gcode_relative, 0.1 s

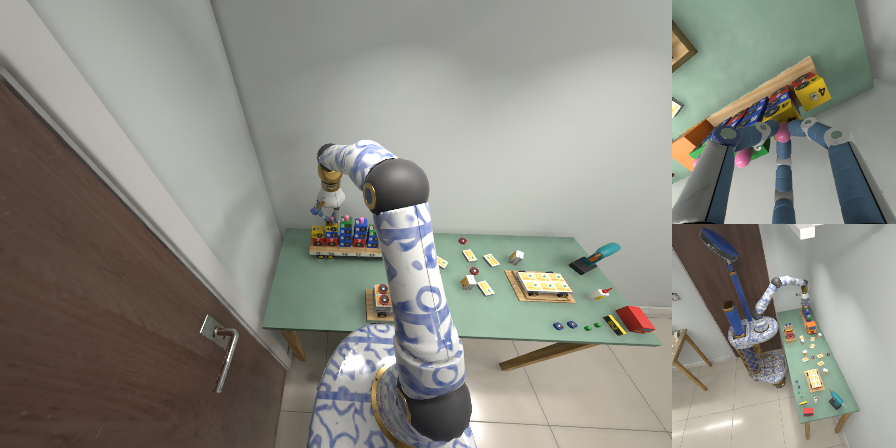R 565 205 205, 1 0 -100, 85 52 1, 12, tips 0 -15 145, 12 7 145, -11 6 145. Base. Camera 18 156 800, 66 4 -75, 6 -100 0

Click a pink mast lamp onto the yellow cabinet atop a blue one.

G91 G1 X-0.2 Y-0.1 Z-1.4 A0.0 B0.0 C0.0 S0.0
